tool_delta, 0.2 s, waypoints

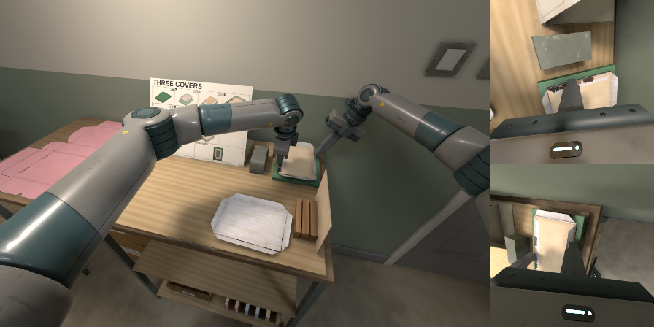R 290 481 617, -41 91 10, 88 42 -22, 0. L 132 484 577, 8 94 33, 22 -34 91, 0. Base. Camera 535, 0 66 75, 100 0 0

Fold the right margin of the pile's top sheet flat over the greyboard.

R501483510500500500500 L500499503500500500500 B500500500
